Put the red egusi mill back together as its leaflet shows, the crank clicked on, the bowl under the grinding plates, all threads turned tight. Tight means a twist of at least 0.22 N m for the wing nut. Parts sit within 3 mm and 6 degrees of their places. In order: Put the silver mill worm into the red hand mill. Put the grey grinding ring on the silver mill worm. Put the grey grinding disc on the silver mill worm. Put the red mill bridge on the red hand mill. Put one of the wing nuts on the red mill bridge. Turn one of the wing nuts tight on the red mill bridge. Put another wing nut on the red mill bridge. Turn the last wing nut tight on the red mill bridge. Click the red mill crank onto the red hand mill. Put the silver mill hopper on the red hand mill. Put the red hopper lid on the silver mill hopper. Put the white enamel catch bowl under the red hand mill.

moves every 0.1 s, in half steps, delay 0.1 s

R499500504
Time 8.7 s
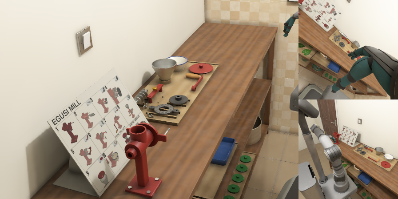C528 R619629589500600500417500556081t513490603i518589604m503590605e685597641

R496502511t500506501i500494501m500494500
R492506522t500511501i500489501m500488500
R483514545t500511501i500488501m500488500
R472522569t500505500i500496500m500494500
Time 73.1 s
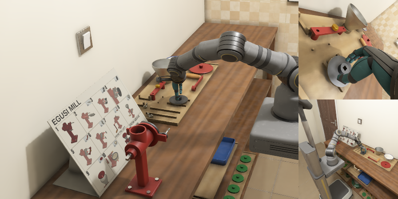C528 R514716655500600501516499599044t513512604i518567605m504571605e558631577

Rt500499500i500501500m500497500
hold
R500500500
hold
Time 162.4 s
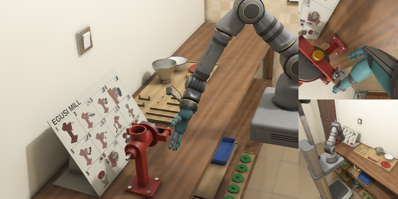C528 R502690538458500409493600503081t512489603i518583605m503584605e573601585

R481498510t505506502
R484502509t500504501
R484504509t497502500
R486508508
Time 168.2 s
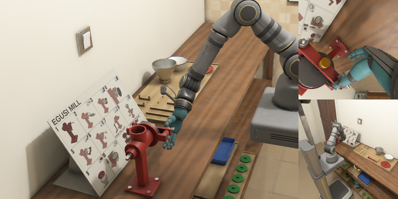C528 R498691539458500409494600503076t513495605i518583605m503584605e570603586

R494510504
R494510504
R497510503
R497510503
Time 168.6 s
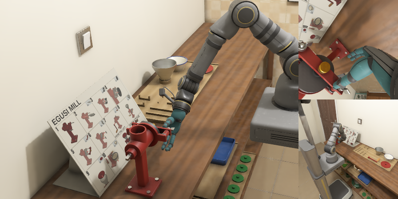C528 R497692540458500409494600503076t513495605i518583605m503584605e569604586

R499512502
R501512503
R502514501t501504501
R504514501
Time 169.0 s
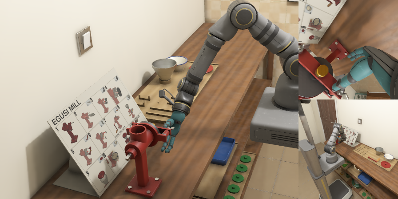C528 R497695540458500409494600503080t513491604i518583605m503584605e568606586

R504514500t500506501
R507512498t499507501
R509510499t499508501
R511510498
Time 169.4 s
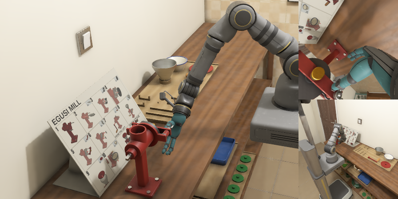C528 R497696540458500409494600503080t515491603i518583605m503584605e567607586

R499498504t497509502
R494498504t495509502
R494496504
Rt496506501
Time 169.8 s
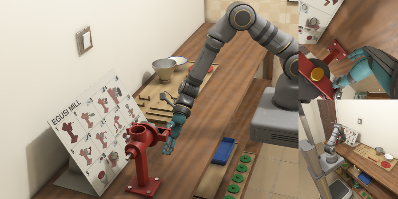C528 R497697540458500409494600503073t514498605i518583605m503584605e567607587

Rt496503500
hold
R504502501t495499500
R510506497
R515510495t495497499
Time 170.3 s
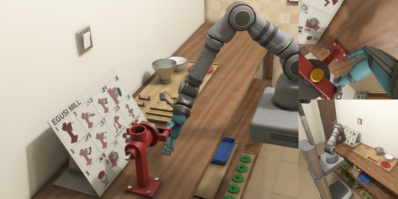C528 R497697540458500409494600503072t515499606i518583605m503584605e567607587

R518508492t494497499
R518506492t492497498
R518502492t489497498
R520500493t487497498
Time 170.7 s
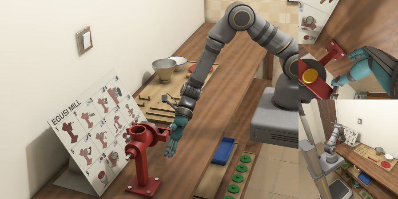C528 R499699539458500409495600503074t519497605i518583605m503584605e567607587

R520496493t486497498
R521494491t484496498
R521490491t483495498
R521488491t481494497
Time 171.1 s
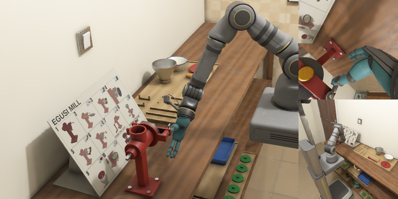C528 R501699538457500410495600502072t520500605i518583605m503584605e567606587

R521486491t479492496
R519486490t478490495
Rt476488495
R514488492t474486494
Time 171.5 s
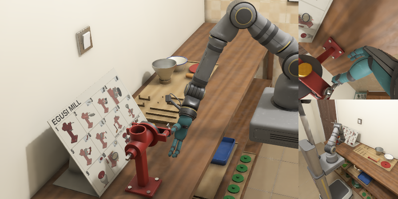C528 R502698538457500410496600502068t520503606i518583605m503584605e568605586

Rt473484492
Rt472482491
Rt471481490
Rt472480489
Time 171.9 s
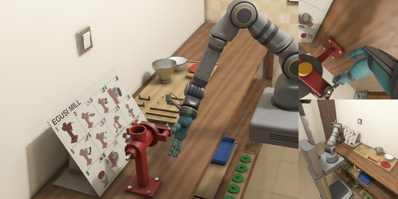C528 R502698538457501410496600502068t517503606i518583605m503584605e569605586

Rt471479488
Rt471478487
Rt472477486
Rt487491496i500495501m501497500
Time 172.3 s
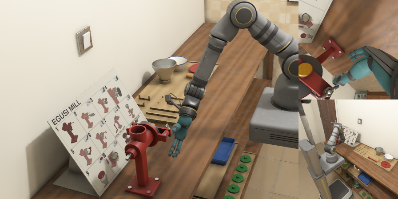C528 R502698538457501410497600503070t515501606i518583605m503584605e569605586

R511490493t494497498i500494501m501495500
R507490498t496498498i500494500
R500494506502496507500t495497499i500496500m500495500
R497498518502496507500t494498499m500495500
